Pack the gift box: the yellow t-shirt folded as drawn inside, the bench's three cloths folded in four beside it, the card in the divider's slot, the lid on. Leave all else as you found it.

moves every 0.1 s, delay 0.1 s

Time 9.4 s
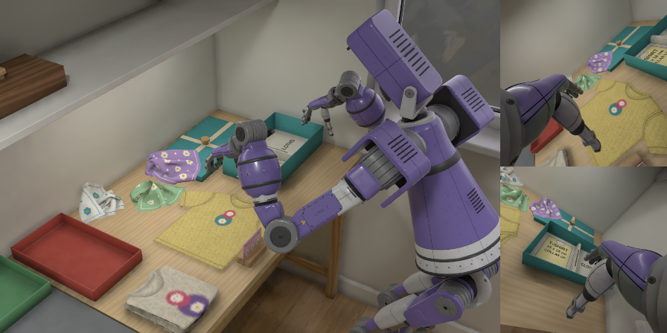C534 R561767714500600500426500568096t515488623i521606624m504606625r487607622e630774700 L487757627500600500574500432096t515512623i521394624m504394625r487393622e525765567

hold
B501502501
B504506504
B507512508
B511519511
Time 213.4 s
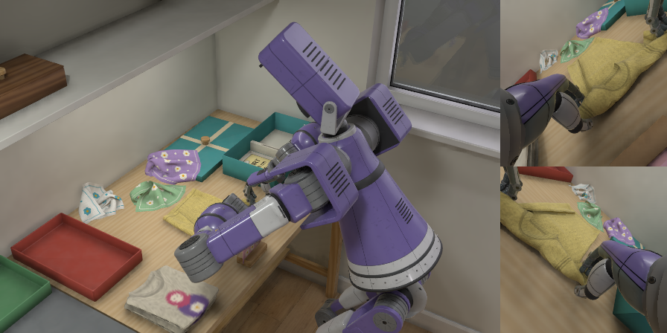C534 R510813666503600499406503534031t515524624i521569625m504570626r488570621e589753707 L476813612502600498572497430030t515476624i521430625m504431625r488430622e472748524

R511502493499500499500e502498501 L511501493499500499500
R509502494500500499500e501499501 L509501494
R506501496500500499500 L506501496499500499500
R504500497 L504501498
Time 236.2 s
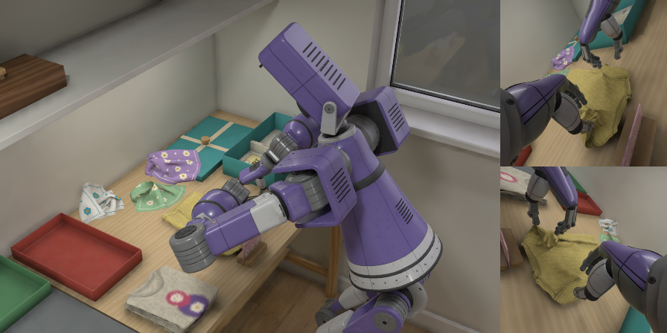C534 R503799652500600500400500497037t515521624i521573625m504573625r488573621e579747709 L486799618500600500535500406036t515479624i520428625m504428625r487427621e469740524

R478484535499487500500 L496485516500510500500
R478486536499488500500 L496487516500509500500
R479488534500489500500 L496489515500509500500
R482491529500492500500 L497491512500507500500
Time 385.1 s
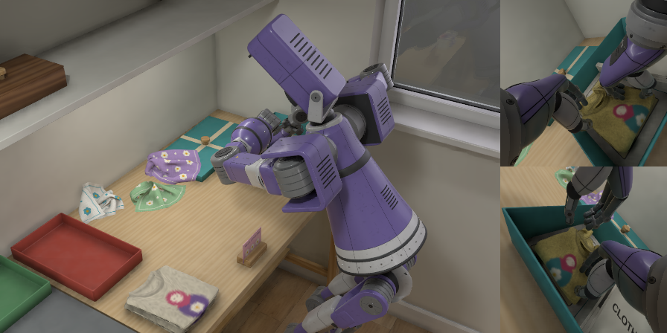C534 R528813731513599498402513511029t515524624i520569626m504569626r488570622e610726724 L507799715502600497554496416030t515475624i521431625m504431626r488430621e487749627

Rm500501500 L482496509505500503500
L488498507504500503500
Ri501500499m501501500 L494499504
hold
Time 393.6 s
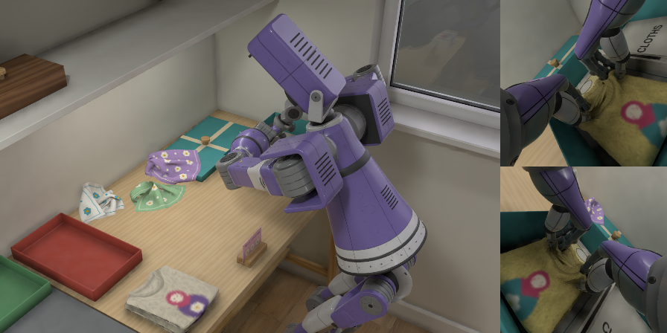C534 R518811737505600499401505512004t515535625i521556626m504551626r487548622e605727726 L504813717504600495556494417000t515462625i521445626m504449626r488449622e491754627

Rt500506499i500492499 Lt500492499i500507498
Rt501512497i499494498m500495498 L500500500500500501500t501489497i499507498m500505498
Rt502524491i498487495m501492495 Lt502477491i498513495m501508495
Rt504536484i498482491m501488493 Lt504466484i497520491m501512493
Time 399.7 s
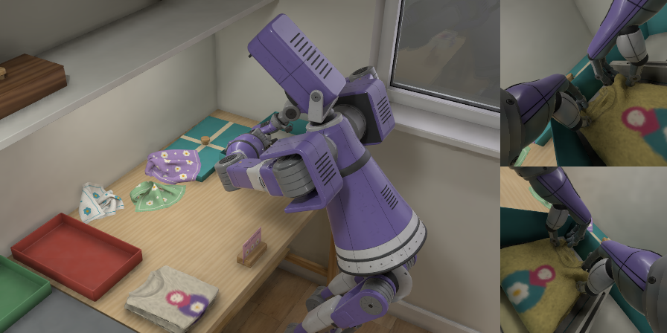C534 R510811743490599501401490513015t516535623i521566625m504565625r487564622e602729726 L492811726489598517554521419018t515469624i521437626m504436625r488432621e490754626

R496500501500500502500t500498501 L500500500500500501500r500502500
R495500502500500502500t500497501i500501501 L500500500501500501500r500502500
R494500502501500502500r500499500e494498502 Lr500502500
R494500502501500503500t499498500e494498502 L500500500501500500500
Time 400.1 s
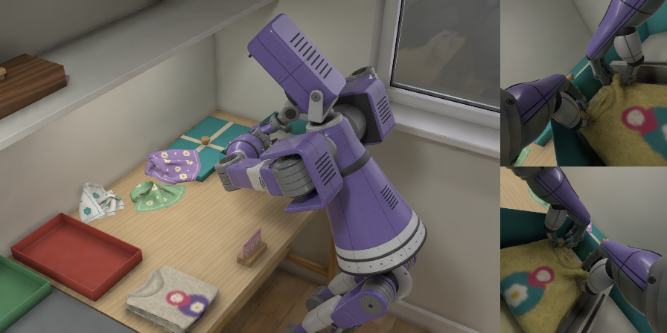C534 R509811744488599501402488513014t516536623i521565625m504564625r487562622e601730726 L492811726488598518554522419018t515469624i521437626m504436625r487434621e490755626

R495499502500500503500t499498501e497499501 L500499500501500501500
R497499501500500503500e499502500 L500499500501500501500
R498497501501500503500i500501500 L500498500501500501500
R500493501501500503500r500499500 L501494499
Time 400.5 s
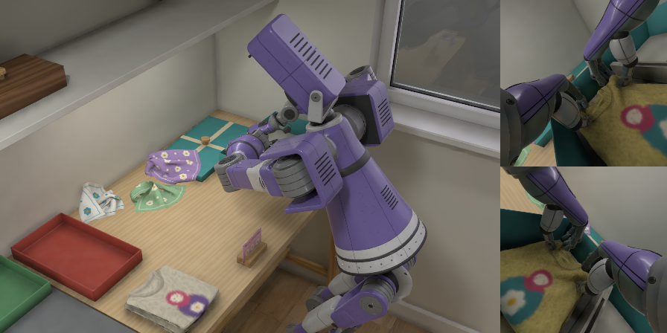C534 R506810744484599502402484512017t515533624i521565625m504564625r487561622e600729727 L492810726487597519554523419018t515470624i521437626m504436625r487436621e490755625

R500488500 L501488498
R500483499500500502500 L502482498e491490500
R501480499 L503479497499500499500
R504478499500500498500t500495500i500499500m500501501r500506500 L506478495496500497500
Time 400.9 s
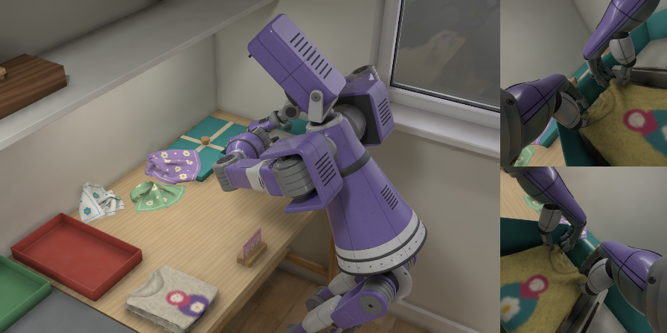C534 R506806744481598503403480512017t515533624i521566625m504564625r487560621e602728726 L492806726487597520554524419018t515470624i521437626m504436625r487436621e488753625

R505479496499500496500 L508480494494500496500
R505483496499500496500 L508483495494500496500
R505488496499500496500 L507487496496500497500
R503494498 L504493497
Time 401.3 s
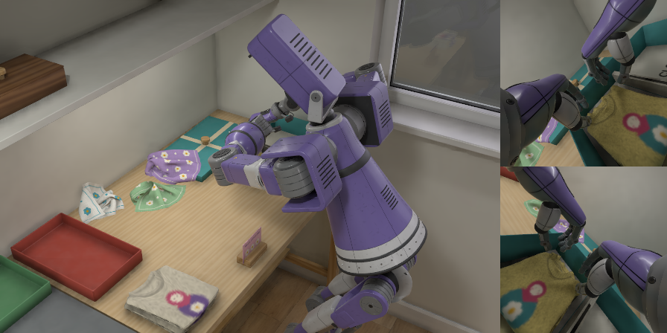C534 R508798744484599502402483512021t515529624i521565625m504565626r487565621e606725726 L495798724490598515555517418018t515470624i521437626m504436625r487436621e486749626

L501498499499500500500
hold
R500500500
R501500499t500498500i500502500m500502500r500502500 L501500499t500503500i500497500m500497500r500497500
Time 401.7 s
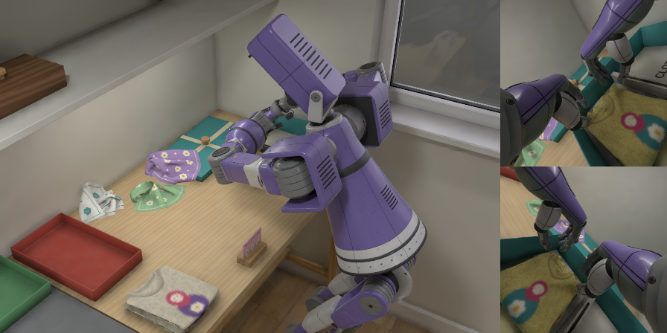C534 R509796743486599502402486513022t515528624i521565625m504565626r487566622e607725725 L496796723492599512555514418018t515470624i521437626m504436625r487436621e485748626

R505502496500500498500 L506502497498500498500t500504500i500496500m500496500r500496500
R509504493500499495500 L512504493495501497500
R514507490499499491500 L519507489492501495500
R518509488498499488500 L523509487491501494500
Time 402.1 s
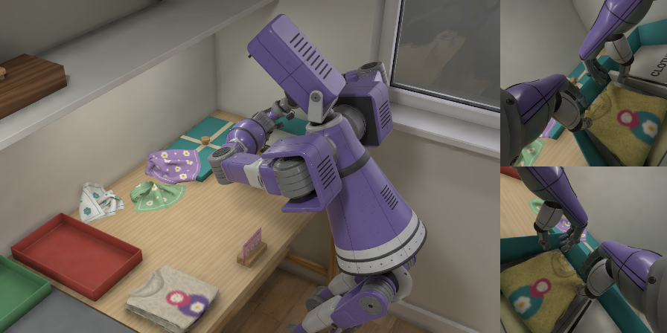C534 R511797741490599501401489512026t515527624i521567625m504567626r487568622e608724725 L499797721495599508555510417025t515473624i521433626m504433625r487432621e486748626

R517511488498499487500 L522511488490501493500e507500505
R514512490499499488500 L518512490490501493500
R509513492499500492500 L513513493492500496500
R507515495499500495500 L510515494496500498500
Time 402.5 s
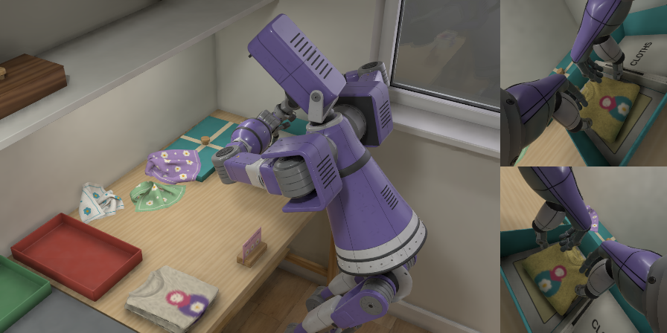C534 R518801737506600499401506511026t515526624i521567625m504567626r487568622e608724725 L508801716504600495554494416026t515473624i521433626m504432625r487432621e488749628

R506515496 L508515495499500499500
R505516497 L506516496
R504517497 L505517497
R503517498 L504517498
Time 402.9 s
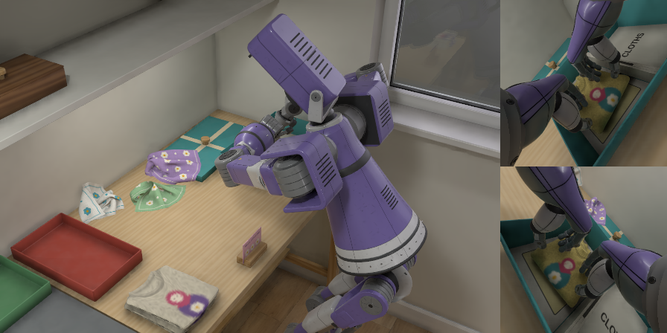C534 R521806735511599499401511511026t515526624i521567625m504567626r487568622e607726725 L511806714506599491554490416026t515473624i521433626m504432625r487432621e491752627

R502514499 L502514498
R501509500 L501509499
hold
L500502500
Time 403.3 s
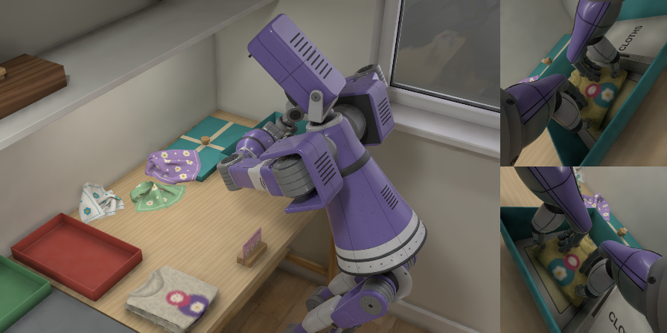C534 R522813734510599499401511511026t515526624i521567625m504567626r487568622e606727726 L512813713506599492554490416026t515473624i521433626m504432625r487432621e492755627

hold
R500502500
hold
R501502500
R502502499
R503502498 Lm499500500
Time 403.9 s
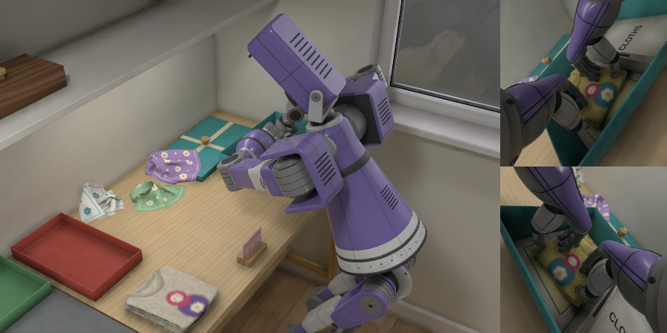C534 R522813734510599499401510511025t515526624i521567625m504567625r487568622e606727726 L512813713506599492554490416026t515473624i521433626m504433625r487432621e492755627

R505502497 L500501499
R506502496
R507501495 L500502498
R507501495
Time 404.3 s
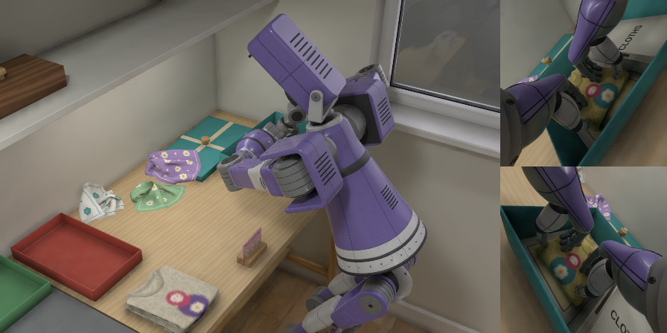C534 R523813733510599499401510511026t515526624i521568625m504567625r487568622e607727725 L513813713506599492554490416026t515473624i521433626m503433625r487432621e492755627

R507502495m500500499 L501501498i501500500m501500501
R506502495
R505502496 Li501500499
R504502497
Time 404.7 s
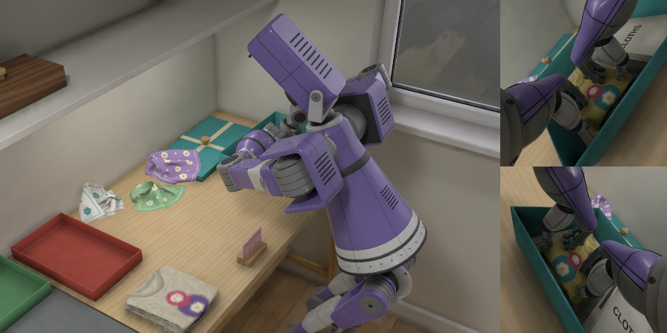C534 R525813731510599499401510511026t515526624i521568625m504567624r487568622e609726724 L513813712506599492554490416026t515473624i522433625m504433626r487432621e492755626

Rm500500501 Li500499500
hold
Li499499501
hold
Lm500500499
Ri501499500
hold
R501497499 L499497499m499499500
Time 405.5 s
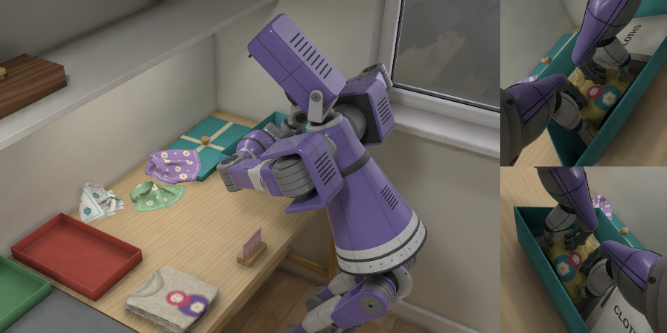C534 R526813731510599499401510511026t515526624i521568625m504567625r487568622e610726724 L513813712506599492554490416026t515473624i521433625m504433625r487432621e492755626

R500490500i500499500 L499490500
R496481502 L497481500e493489502
R493473504 L496473501
R490471506500500502500 L494468500501500501500m501500501
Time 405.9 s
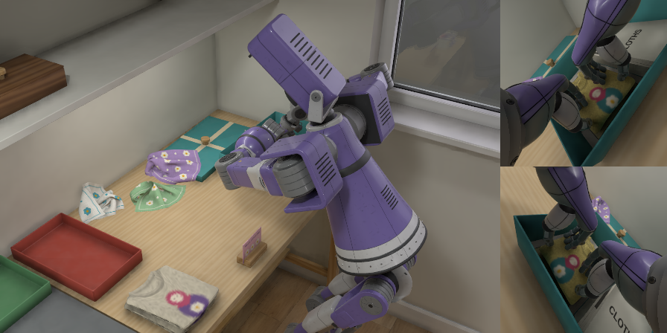C534 R525807731510599499401511511026t515526624i521567625m504567625r487568622e611725724 L512808712506599492554490416026t515473624i521432626m503432625r487432621e491753627

R489473507501500504500 L493468500503500502500
R486476508501500505500 L491469499504500503500
R483477509501500506500 L488467498505500503500m500501500e484483496
R483482508500500505500 L489473498504500503500e484479496
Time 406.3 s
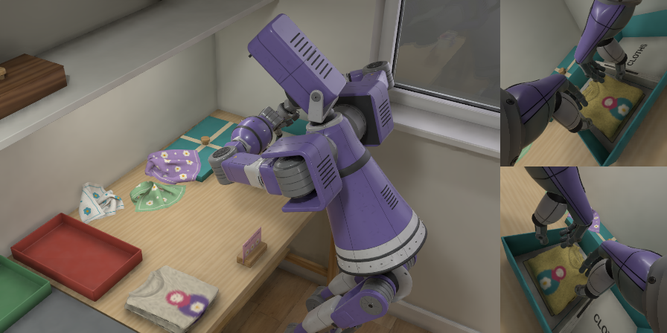C534 R520796734505600500401505511026t515526624i521567625m504567625r487568622e611723724 L509794712503600496554495416026t515473624i521432626m504432626r487432621e486748626

R488489506500500504500 L490481499503500502500e487482497
R493494503 L495490499e493489499
L498496499
R499499501
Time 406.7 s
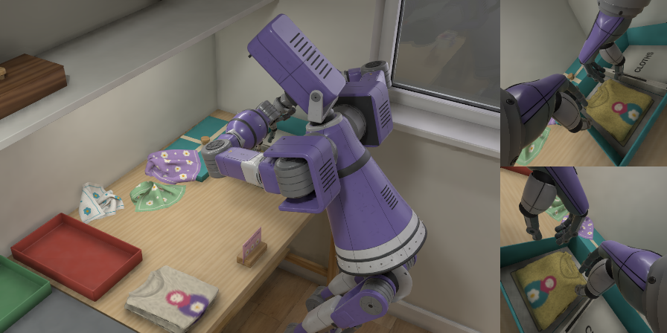C534 R515792736500600500401500511026t515526624i521567625m504567625r487568622e610723724 L505787711500600500554500416026t515473624i521432626m504433626r487432621e481741625

hold
hold
R499504500 L498499500
R497511502 L494497498501500501500
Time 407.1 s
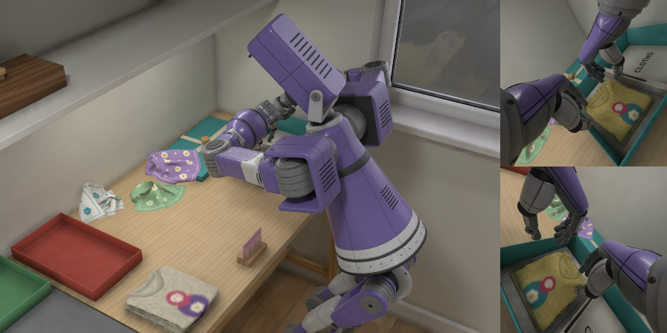C534 R515792737500600500401500511026t515526624i521567625m504567625r487568622e610723725 L505787711500600500554500416026t515473624i521432626m504433626r487432621e480741625

R494518504500501500500 L489495496502500501500
R492524505500502500500e487506504 L485493494502500501500
R493526504500502500500e486505504 L483493492503500502500
R494524503500502500500 L482494490503500502500
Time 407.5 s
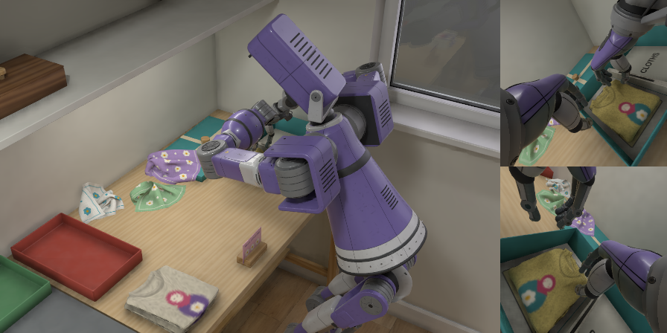C534 R512800738500600499401500513026t515526624i521567625m504567625r487568622e606725726 L500784710499600503554503416026t515473624i521432626m504433626r487432621e477740622

R497520502501502500500 L482495489502499502500
R498519501501502500500 L482496488502498501500
R499517501500502500500 L481497486502497501500
R499515501500502500500 L481499485502497502500e487498483
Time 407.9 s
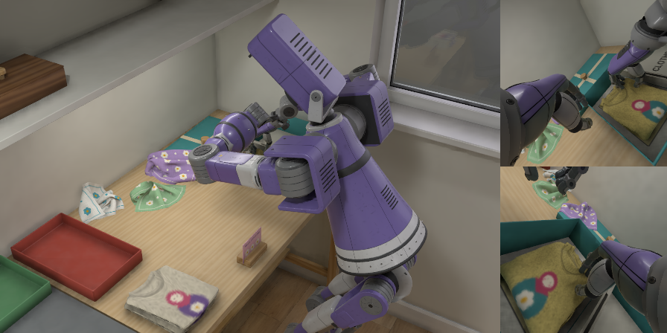C534 R511809739500600500401500515026t515526624i521567625m504567625r487568622e601728727 L493783705496600506556507417026t515473624i521432626m504433626r487432621e472740616

R499512500 L483499487502498502500
R499507500500501501500 L488499490501499501500
R501504501500501500500 L494500495500499500500
L498500498
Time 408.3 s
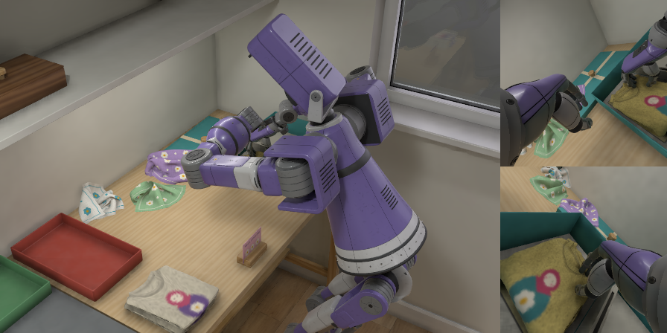C534 R511813739500600500401500517026t515526624i521567625m504567625r487568622e599729727 L486782700494599508558510419026t515473624i521432626m504433626r487432621e467740609

hold
R500500500i499501500
hold
Rt501500500
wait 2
R500491500t500496500i500504500m500504500r500503500 L493500495500501500500t500504501i500497500m500496500r500497500
